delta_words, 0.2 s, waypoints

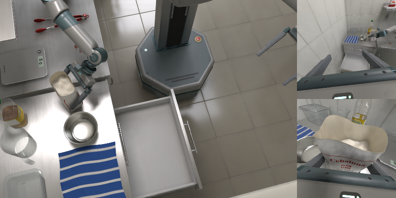R -359 1375 537, -64 61 -48, -60 0 80, 128. L 469 1022 513, -73 48 -49, -58 -4 82, 128. Camera 2319, 2 93 36, 100 -2 0

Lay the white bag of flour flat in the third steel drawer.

R left 1 down 1 near 1 tipaway 0 L down 1 tipaway 0
